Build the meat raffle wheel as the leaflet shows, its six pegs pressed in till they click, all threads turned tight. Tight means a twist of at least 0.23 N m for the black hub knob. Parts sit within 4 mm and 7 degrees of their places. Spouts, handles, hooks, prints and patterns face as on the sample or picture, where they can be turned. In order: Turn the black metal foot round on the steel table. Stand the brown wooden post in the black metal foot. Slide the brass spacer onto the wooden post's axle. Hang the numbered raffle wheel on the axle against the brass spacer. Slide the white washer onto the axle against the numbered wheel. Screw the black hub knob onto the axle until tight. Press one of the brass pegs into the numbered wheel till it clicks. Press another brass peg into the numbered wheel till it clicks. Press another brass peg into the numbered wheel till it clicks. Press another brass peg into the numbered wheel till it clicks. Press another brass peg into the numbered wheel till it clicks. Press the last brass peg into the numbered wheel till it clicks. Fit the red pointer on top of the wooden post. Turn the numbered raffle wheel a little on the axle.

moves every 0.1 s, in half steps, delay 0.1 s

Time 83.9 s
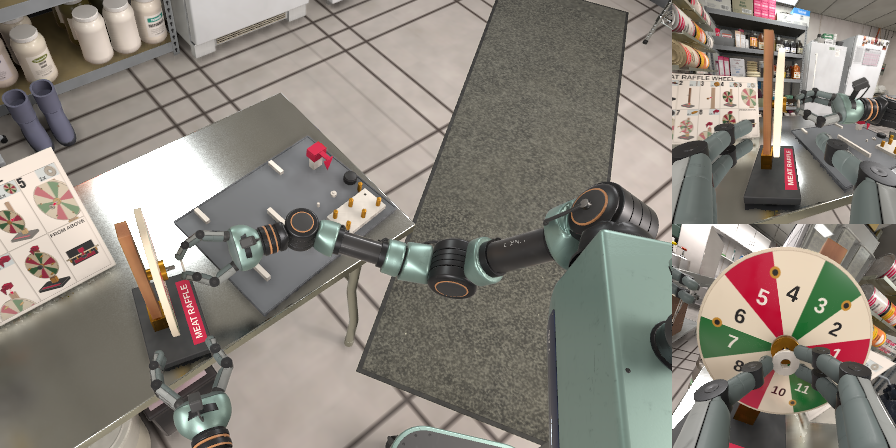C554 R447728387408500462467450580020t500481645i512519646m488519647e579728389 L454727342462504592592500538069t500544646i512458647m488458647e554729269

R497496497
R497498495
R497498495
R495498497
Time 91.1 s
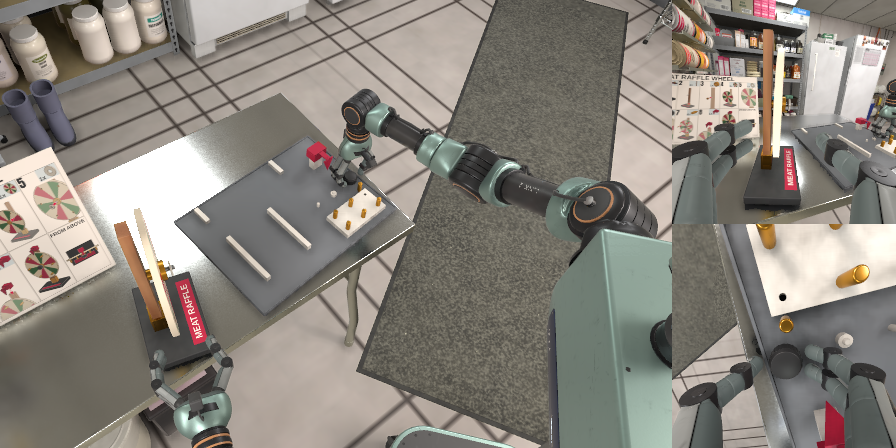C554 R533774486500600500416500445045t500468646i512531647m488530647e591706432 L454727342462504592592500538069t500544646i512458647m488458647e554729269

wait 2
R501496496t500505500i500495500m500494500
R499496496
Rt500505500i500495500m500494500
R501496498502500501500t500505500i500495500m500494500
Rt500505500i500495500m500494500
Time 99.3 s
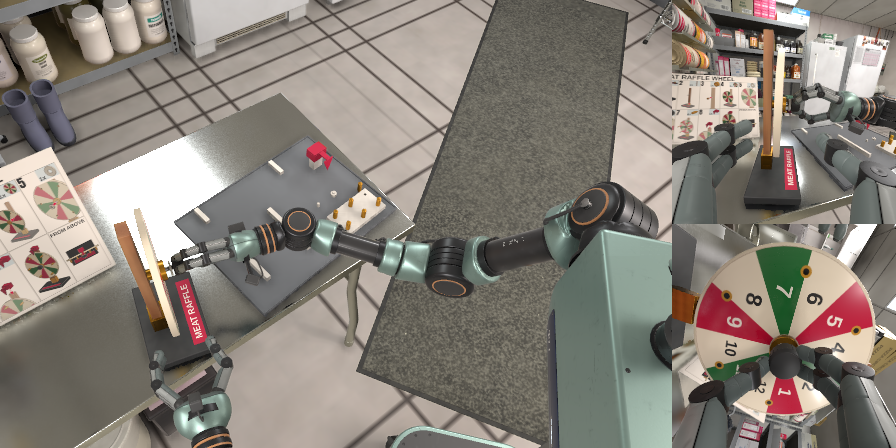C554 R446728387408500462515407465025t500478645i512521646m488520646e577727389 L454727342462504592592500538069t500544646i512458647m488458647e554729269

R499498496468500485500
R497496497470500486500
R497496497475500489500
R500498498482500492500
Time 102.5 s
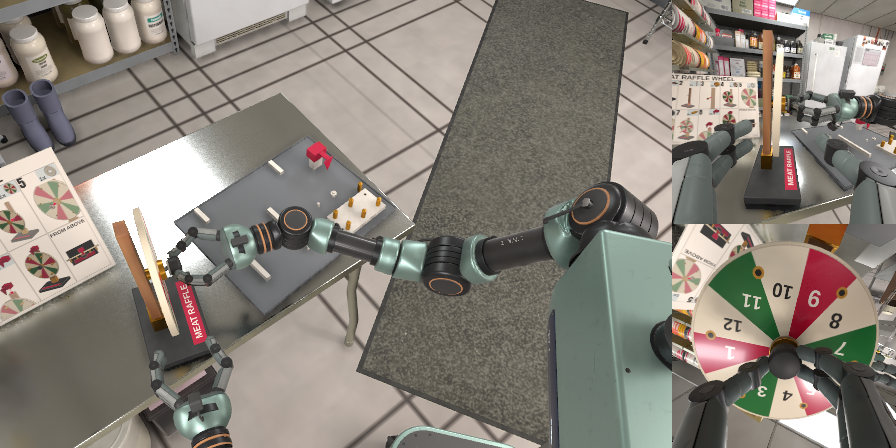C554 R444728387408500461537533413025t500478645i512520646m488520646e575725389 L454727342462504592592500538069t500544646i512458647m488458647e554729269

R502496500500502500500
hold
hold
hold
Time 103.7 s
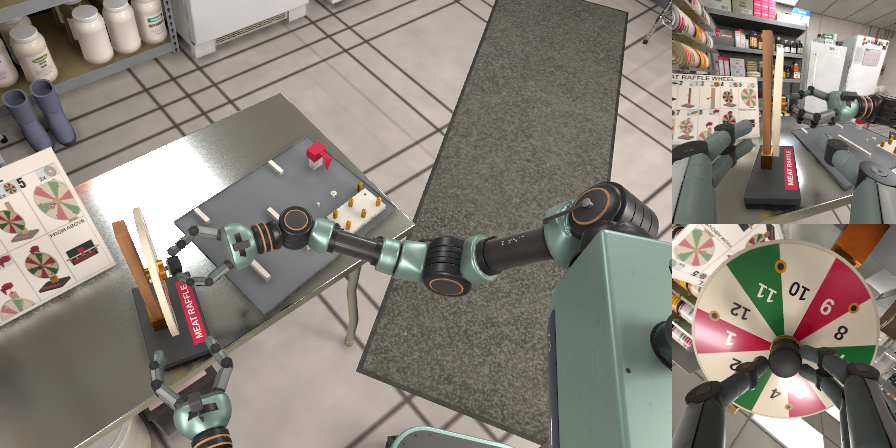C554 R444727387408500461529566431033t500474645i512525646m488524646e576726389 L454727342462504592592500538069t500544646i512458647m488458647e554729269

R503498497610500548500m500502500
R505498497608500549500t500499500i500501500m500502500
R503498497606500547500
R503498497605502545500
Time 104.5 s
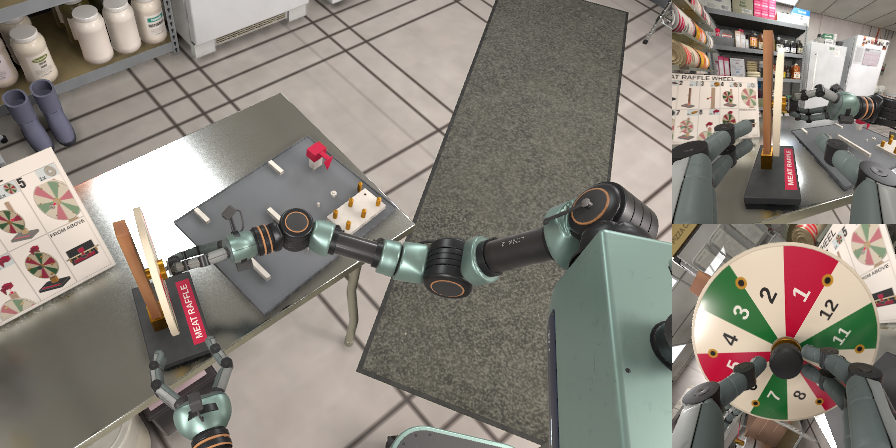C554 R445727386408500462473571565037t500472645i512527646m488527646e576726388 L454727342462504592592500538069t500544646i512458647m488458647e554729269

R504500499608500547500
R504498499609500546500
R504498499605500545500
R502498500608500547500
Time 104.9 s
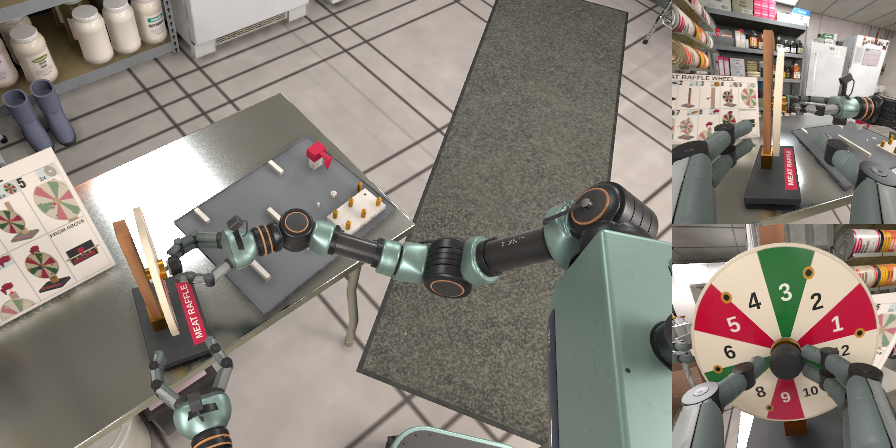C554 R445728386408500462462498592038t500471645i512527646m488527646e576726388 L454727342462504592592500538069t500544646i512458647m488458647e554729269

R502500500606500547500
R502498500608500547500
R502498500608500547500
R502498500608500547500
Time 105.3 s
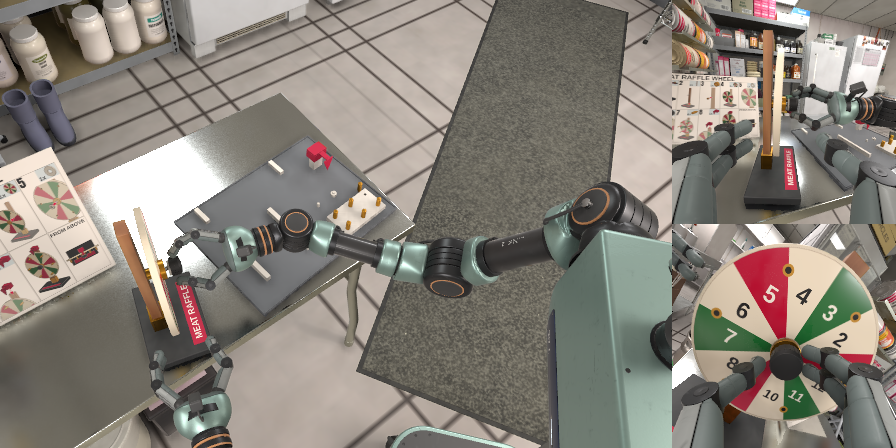C554 R445728386408500462472432568038t500471645i512527646m488527646e576726388 L454727342462504592592500538069t500544646i512458647m488458647e554729269

R502498501608500547500
R502496501608500547500
R500496500606500547500
R500496500608500547500
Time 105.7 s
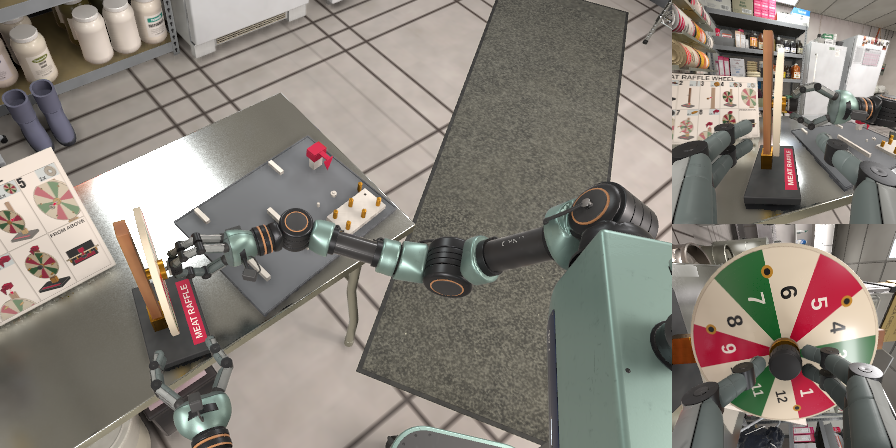C554 R445728386408500461504400492038t500471645i512527646m488527646e576726388 L454727342462504592592500538069t500544646i512458647m488458647e554729269

R502496500606500547500
R504496499608502547500
R502496500605502545500
R502496500600500542500
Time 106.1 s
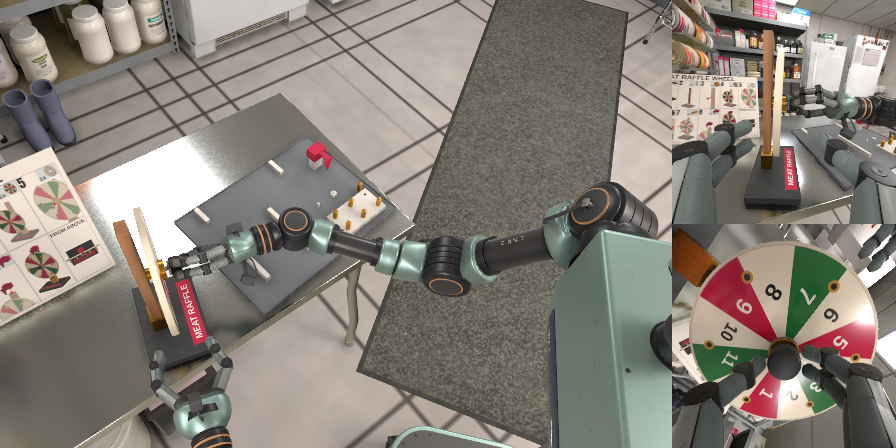C554 R444728387408499461531439427038t500471645i512527646m488527646e576726389 L454727342462504592592500538069t500544646i512458647m488458647e554729269

R502496500564500528500
R502498500526500512500
hold
hold
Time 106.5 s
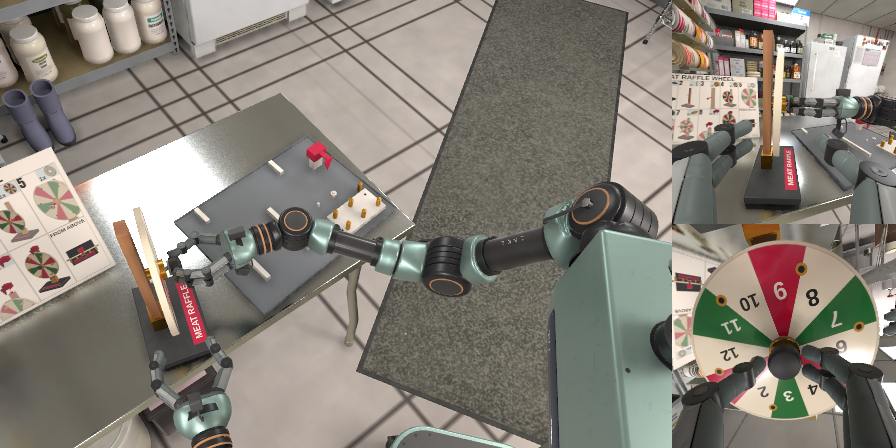C554 R444728387408500462538486409038t500471645i512527646m488527646e576726389 L454727342462504592592500538069t500544646i512458647m488458647e554729269

R504498499495500497500t500504500i500497500m500496500
R504498499488500495500t500505500i500496500
R504498499486500493500m500495500
R502496500482500492500t500505500i500496500m500496500
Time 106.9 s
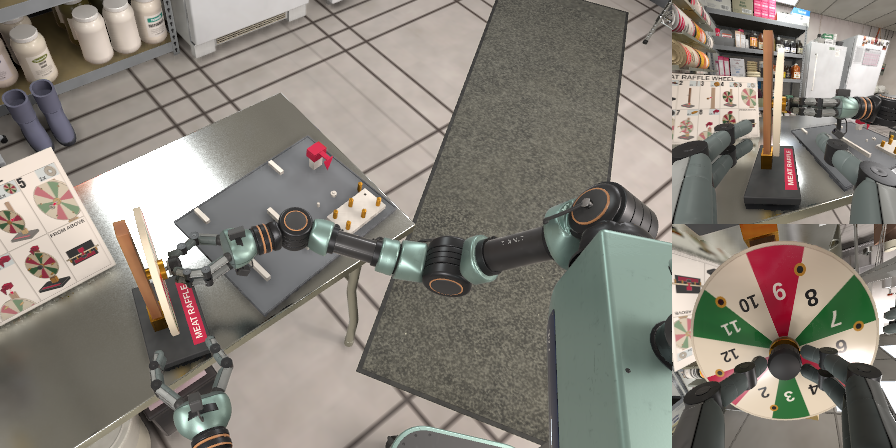C554 R444728387408500462538482409033t500474645i512525646m488525646e576726389 L454727342462504592592500538069t500544646i512458647m488458647e554729269

R501498498450500479500t500499500i500496500m500496500
R503498497416500464500t500501500i500501500m500499500
R503498497397500456500t500512496i500492498m500491497
R501498498392500453500t500525490i500484495m500483494
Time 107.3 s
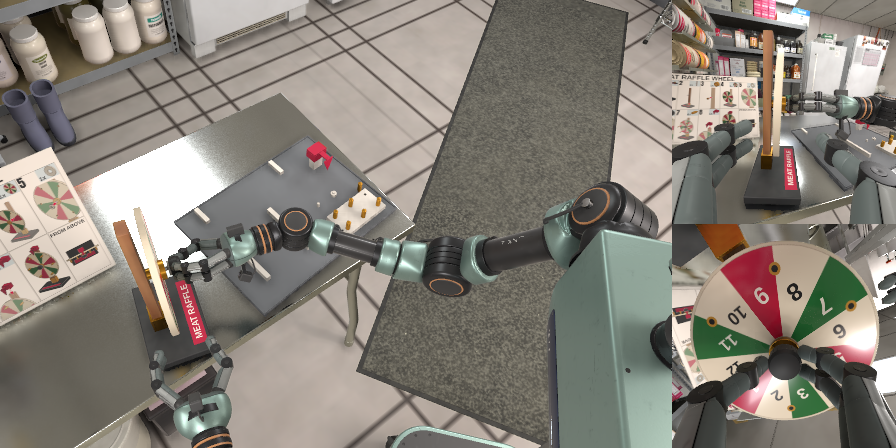C554 R444728387408500462533448421030t500475646i512523646m488522647e576726388 L454727342462504592592500538069t500544646i512458647m488458647e554729269

R501498498392500453500t500531484i500477491m500476490
R503498497395498455500t500529485
R503496497392498453500t500530486i500477491m500476491
R503496497395500455500t500529486
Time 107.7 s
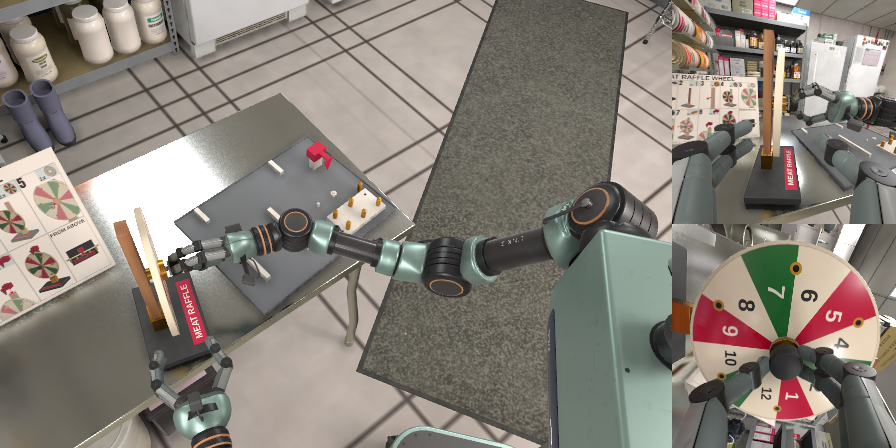C554 R444728386408500462508402481025t500479644i512522646m488521646e576726388 L454727342462504592592500538069t500544646i512458647m488458647e554729269

R503496497395500455500
R503494497395500455500
R503494497394500453500
R503494497394500453500
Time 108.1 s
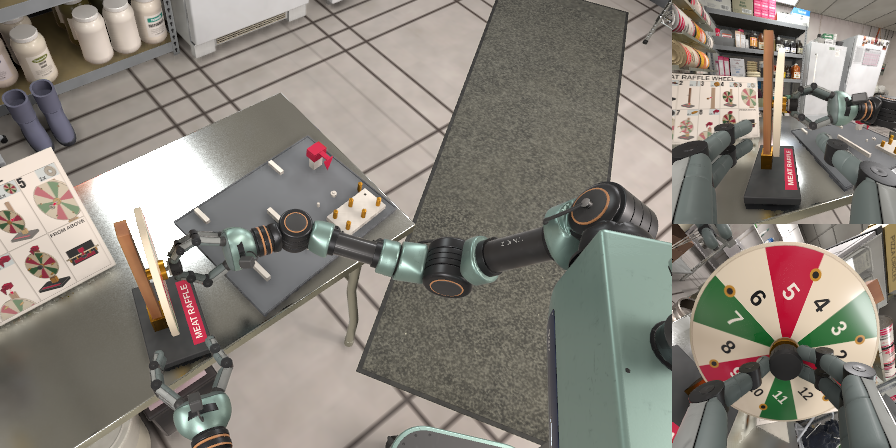C554 R444728386408499462482413545025t500479644i512521646m488521646e576726388 L454727342462504592592500538069t500544646i512458647m488458647e554729269

R503494497392500453500
R504494499393500455500
R504494499393500455500
R502494500392498453500
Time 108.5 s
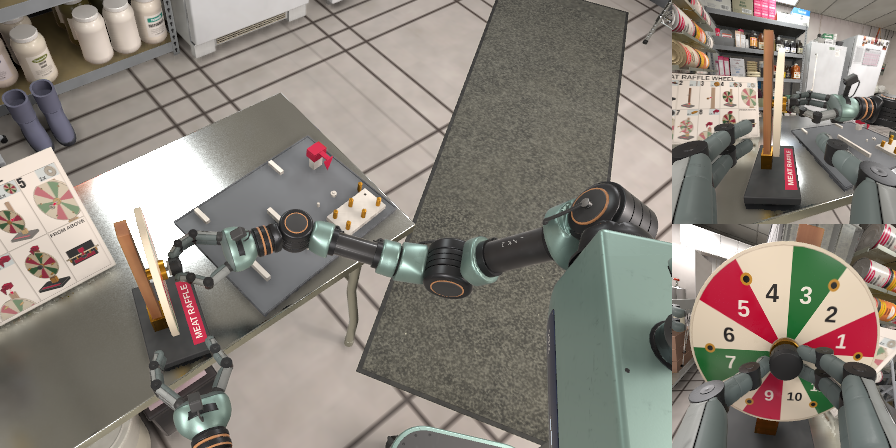C554 R444728386408500462463475590025t500479644i512522646m488521646e576726388 L454727342462504592592500538069t500544646i512458647m488458647e554729269

R502494500395498455500
R502494500392500453500
R502494500395500455500
R502496500395500455500
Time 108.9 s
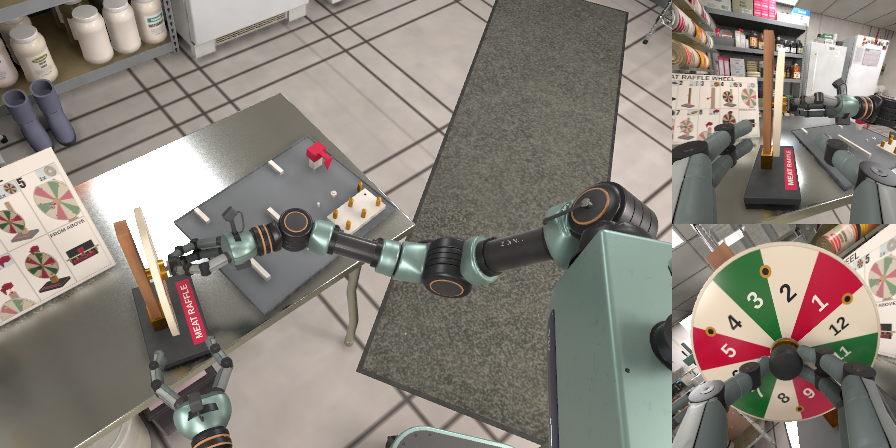C554 R444728386408500462470562572025t500479644i512522646m488521646e576726388 L454727342462504592592500538069t500544646i512458647m488458647e554729269

R502496501391500454500
R502496501392500453500
R502496500392500453500
R502496500393500455500
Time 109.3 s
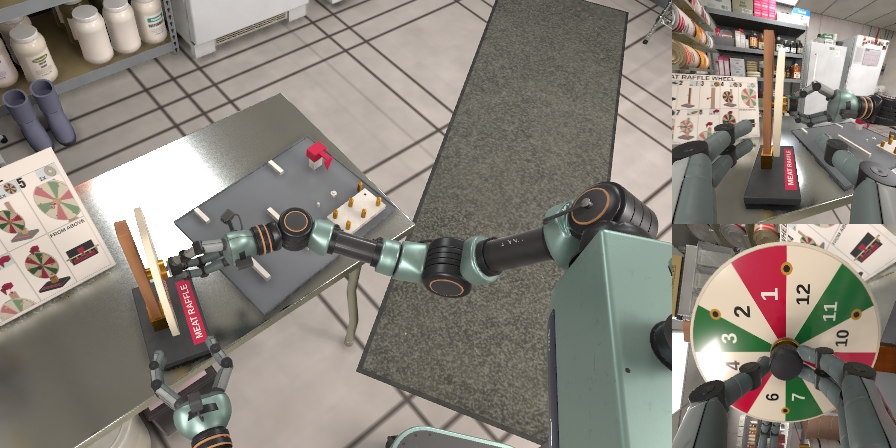C554 R444727386408500462497600508025t500479644i512522646m488521646e576726388 L454727342462504592592500538069t500544646i512458647m488458647e554729269

R502498500393500455500
R502498500395500455500
R502498500392500453500
R502498500399500456500
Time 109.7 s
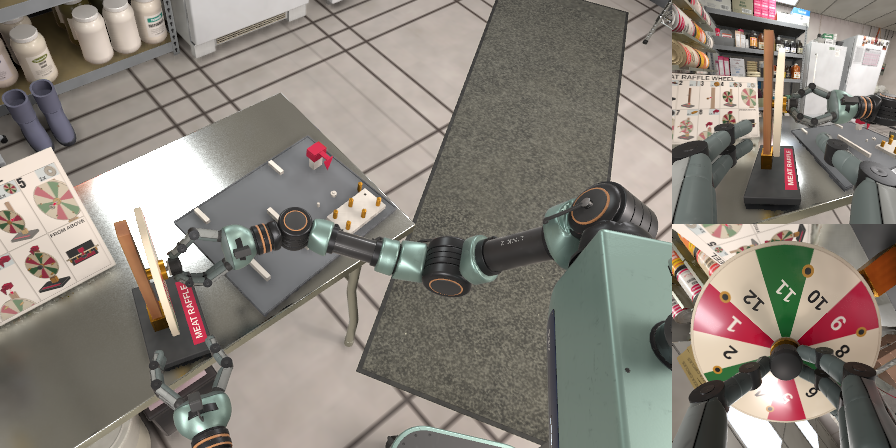C554 R444728387408500462525575439025t500479644i512522646m488521646e575725388 L454727342462504592592500538069t500544646i512458647m488458647e554729269

R504498499436500472500
R504496499471500488500
hold
hold
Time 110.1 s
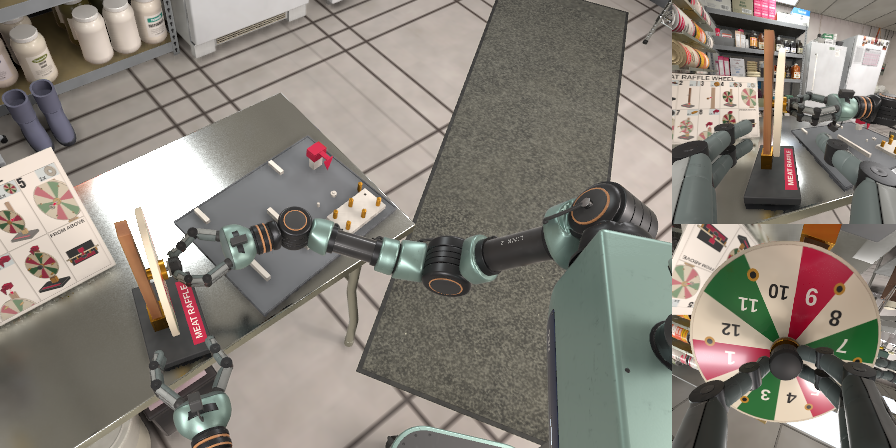C554 R444728387408500461537531412025t500479644i512522646m488521646e575725389 L454727342462504592592500538069t500544646i512458647m488458647e554729269

R502496500507500503500t500522491i500482494m500481493
R501496498512500505500t500508497i500494498m500493498
R502496500514502507500t500499500i500501500m500501500
R501496498519502510500t500498500i500502500m500502500
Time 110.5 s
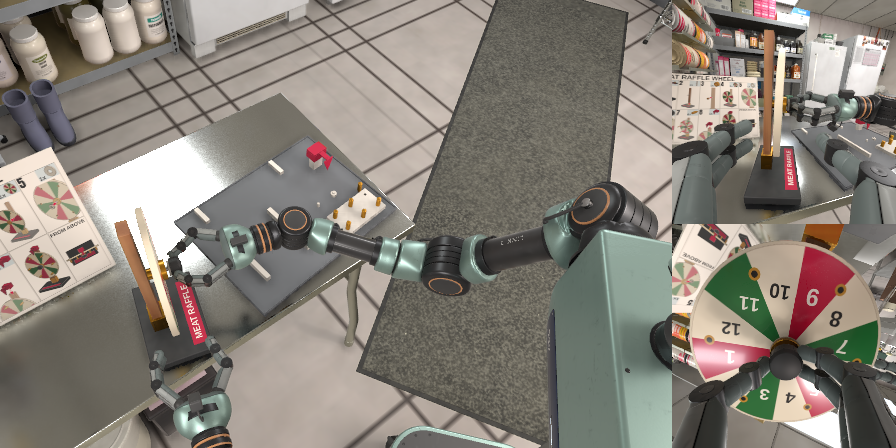C554 R444728387408500461537535414026t500478644i512522646m488522646e575725389 L454727342462504592592500538069t500544646i512458647m488458647e554729269

R503496497550500521500t500497500i500503500m500503500
R503496497584500536500t500497500m500503500
R502496500603500544500
R501498498608500547500
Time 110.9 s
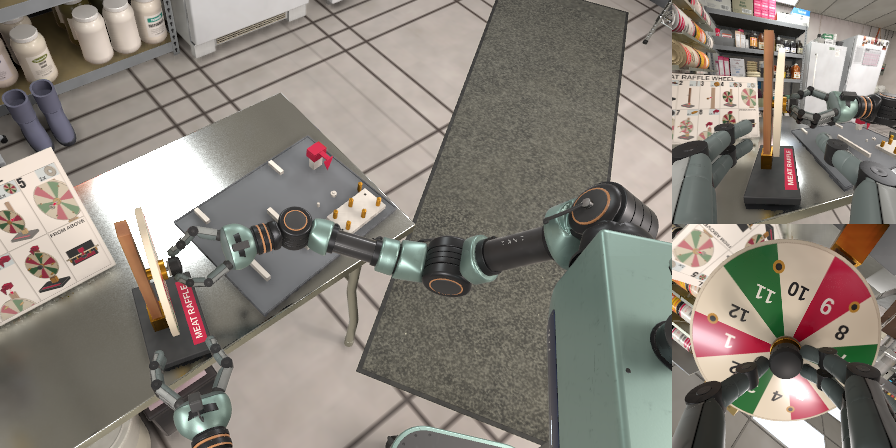C554 R444727386408500461529566430033t500475645i512526646m488525646e575725389 L454727342462504592592500538069t500544646i512458647m488458647e554729269

R503498497608500549500
R505498497608500549500t500499500i500501500m500501500
R503498497606500547500t500498500
R503496497608502547500
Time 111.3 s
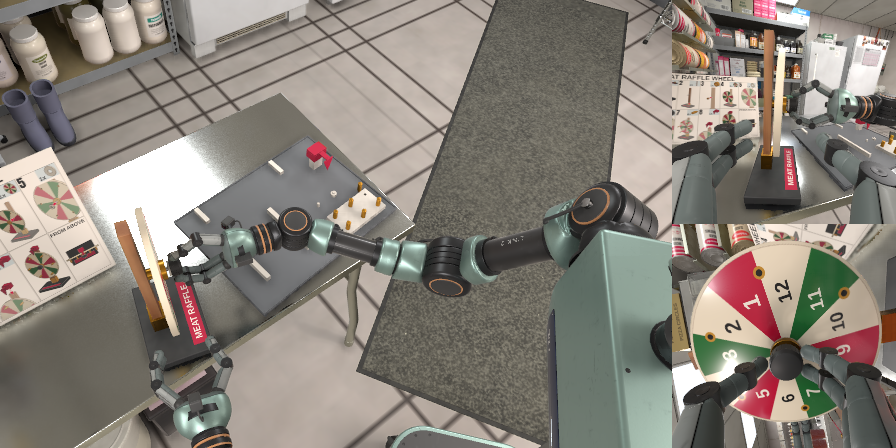C554 R444727386408500461501600496035t500474645i512526646m488526646e576726388 L454727342462504592592500538069t500544646i512458647m488458647e554729269

R503498497608502547500m500501500
R503498497605500545500t500499500
R501498498608500547500
R502498500608500547500
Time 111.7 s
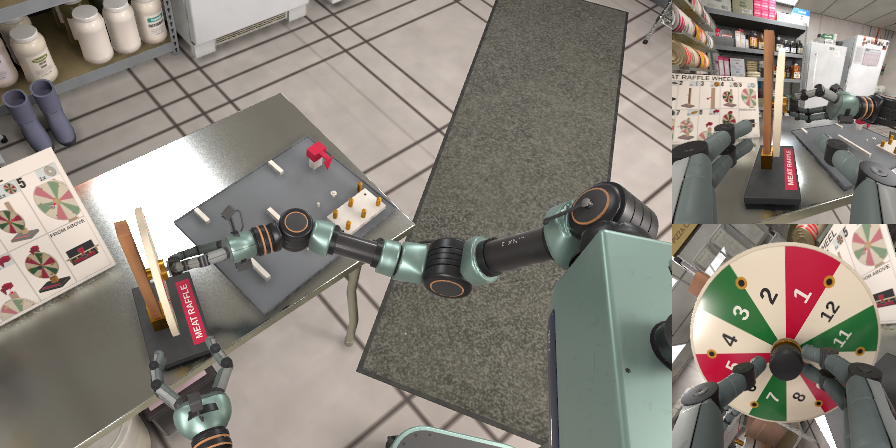C554 R444727386408500462473571565038t500472645i512527646m488527646e576726388 L454727342462504592592500538069t500544646i512458647m488458647e554729269

R504500499605500545500t500500501
R504500499605500545500
R504500499606500547500
R502498500608500549500
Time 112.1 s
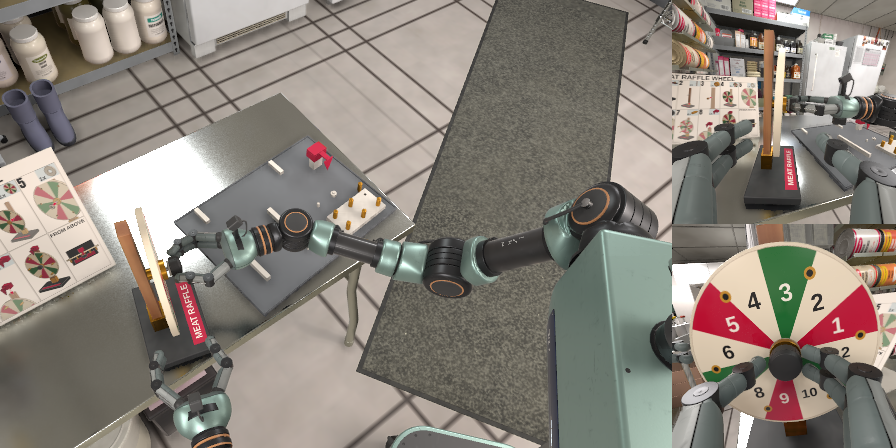C554 R444728386408500462462498592038t500472645i512527646m488527646e576726388 L454727342462504592592500538069t500544646i512458647m488458647e554729269

R502498500608500547500
R502498500608500547500
R502498500608500547500
R502498500605500545500
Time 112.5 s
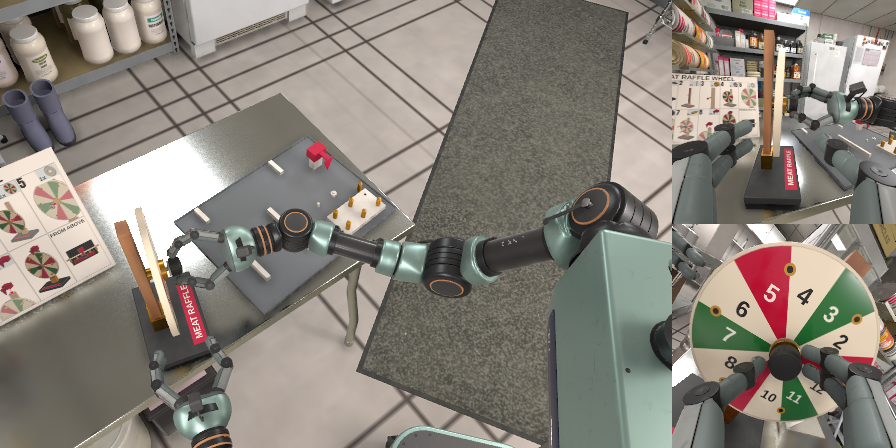C554 R444728386408500461472432567038t500472646i512527646m488527646e576726388 L454727342462504592592500538069t500544646i512458647m488458647e554729269

R502496500608502547500
R502496501606502547500
R502498500608500547500
R500498502608500547500
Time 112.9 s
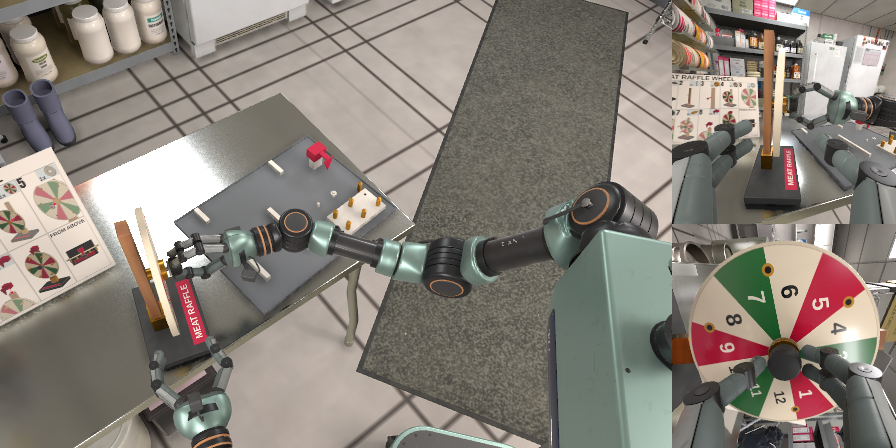C554 R444728386408500462500400501038t500472646i512527646m488527646e576726388 L454727342462504592592500538069t500544646i512458647m488458647e554729269

R500496500605500545500
R502496500608500547500
R504496499608500547500
R504496499598500543500
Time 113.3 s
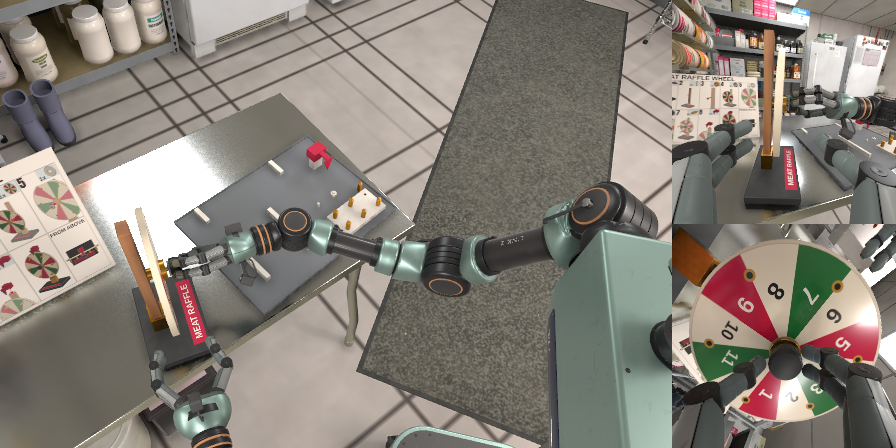C554 R444728386408500461531439427038t500472646i512527646m488527646e575725388 L454727342462504592592500538069t500544646i512458647m488458647e554729269

R502496500564500528500
R502496500526500512500
hold
hold
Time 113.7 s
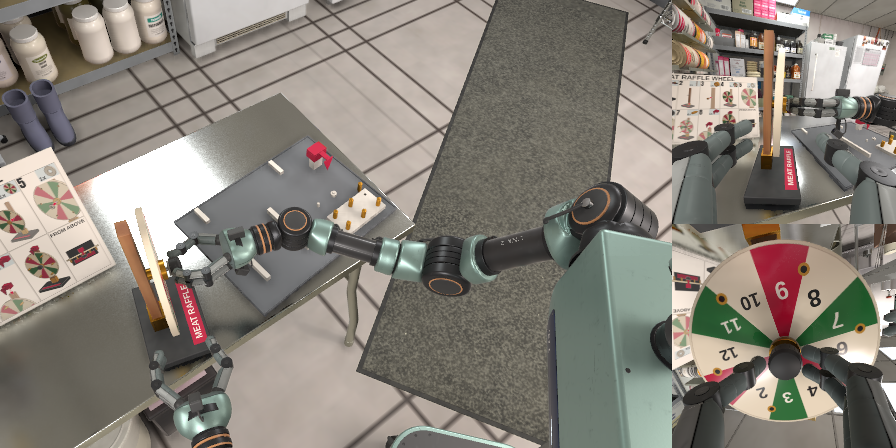C554 R444728387408499461539486409038t500472646i512527646m488527646e575725389 L454727342462504592592500538069t500544646i512458647m488458647e554729269

R502498500495500497500t500505500i500497500m500496500
R502498500490500494500i500496500
R502496500486500493500t500506499m500496500
R503496497480500492500t500505500i500496500m500496500
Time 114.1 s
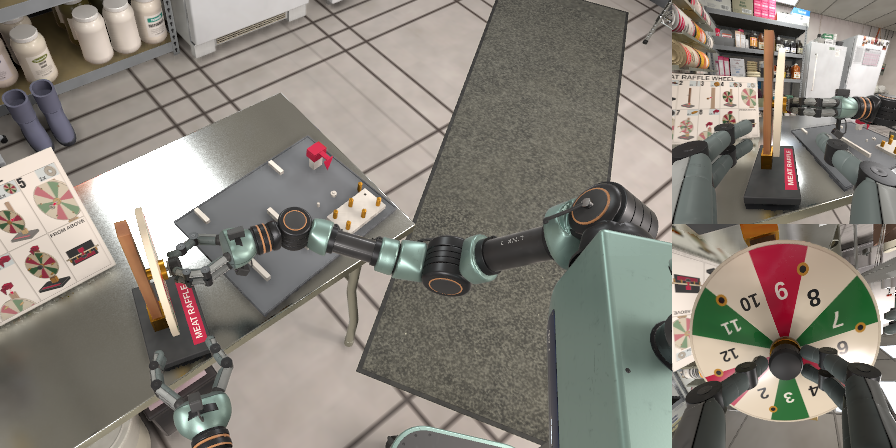C554 R444728387408500461538483409032t500475646i512525646m488525646e575725389 L454727342462504592592500538069t500544646i512458647m488458647e554729269

R503498497450500479500t500501500i500501500m500495500
R503498497418500464500i500499500m500499500
R503498497397500454500t500513495i500491497m500492497
R501498498392500453500t500524489i500482494m500484494
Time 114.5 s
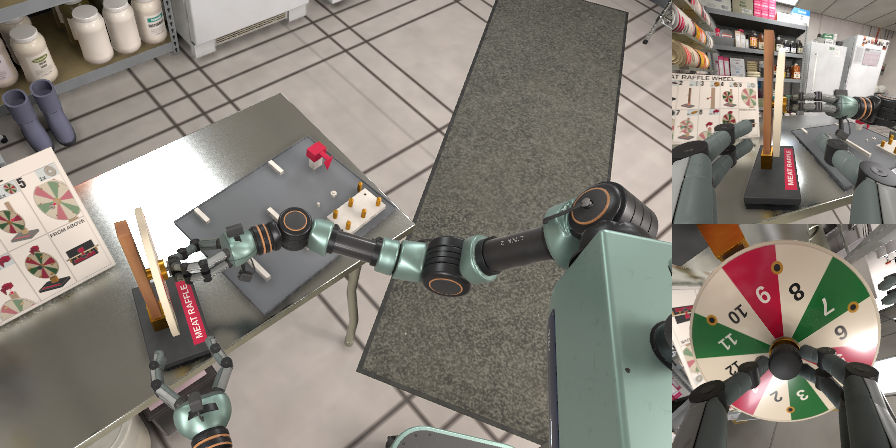C554 R444728387408500461533449421030t500476646i512524646m488523647e575725389 L454727342462504592592500538069t500544646i512458647m488458647e554729269

R501498498392500453500t500524490i500484495
R503498497392500453500t500522491
R505496497393500455500i500484495m500485495
R505496497392500453500
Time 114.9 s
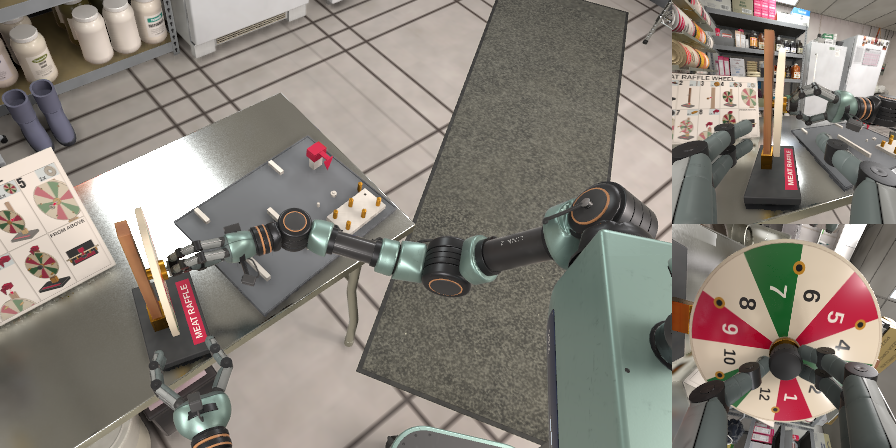C554 R444728386408500461508402480026t500478645i512523646m488522646e575725388 L454727342462504592592500538069t500544646i512458647m488458647e554729269

R503494497394500453500t500523490i500483494m500484494
R503494497394500453500t500524489i500482494m500482494
R503494497393500455500
R503494497391500454500
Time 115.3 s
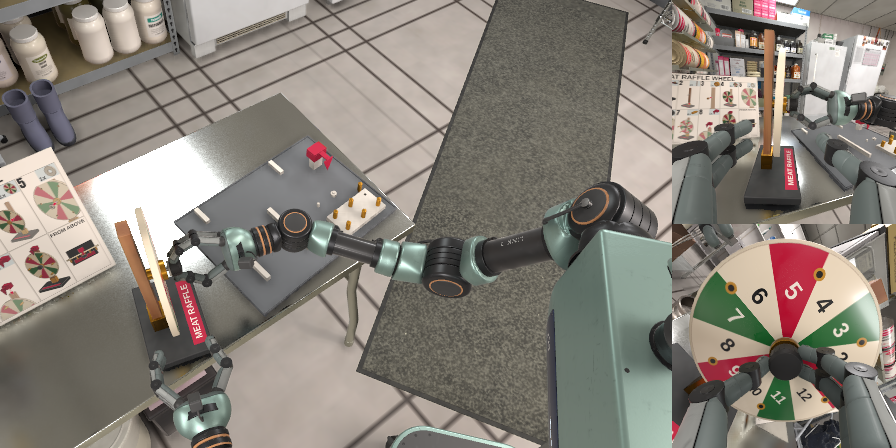C554 R444728386408500462478417552026t500478645i512522646m488522646e576726388 L454727342462504592592500538069t500544646i512458647m488458647e554729269

R504492499392500453500
R504492499392500453500
R504492499395500455500
R504492499393500455500
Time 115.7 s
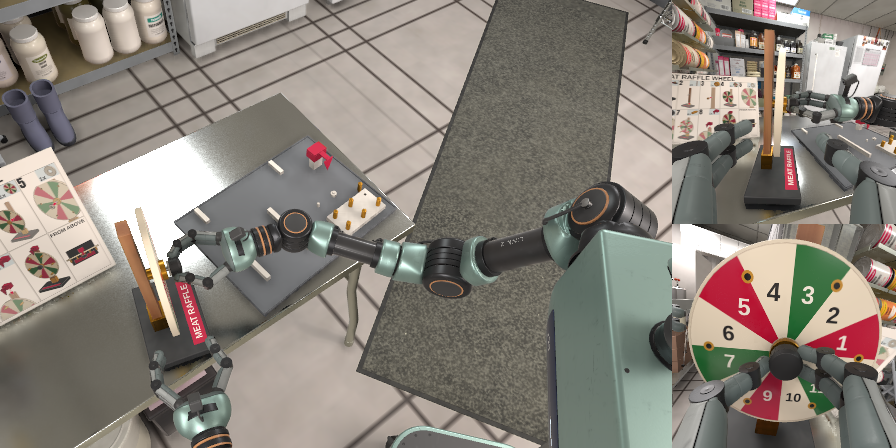C554 R444728386408500462463475589026t500478645i512522646m488522646e576726388 L454727342462504592592500538069t500544646i512458647m488458647e554729269

R504492499393500455500t500525489i500481494m500481493
R502494501392500453500
R502494501392500453500t500528487i500478492m500478492
R504494501392500453500t500529486i500476491m500477491
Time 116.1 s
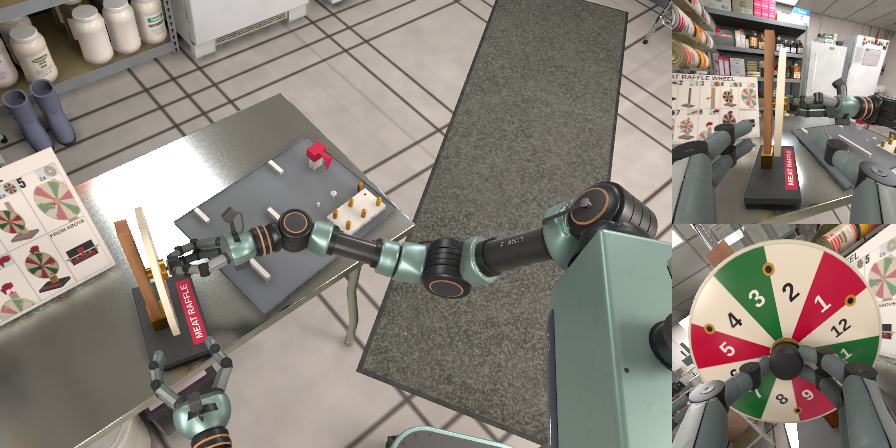C554 R444728386408500462470562573026t500479644i512523646m488522646e576726388 L454727342462504592592500538069t500544646i512458647m488458647e554729269

R504496499391500454500
R502496500393500455500
R502496500392500453500
R502498500395498455500
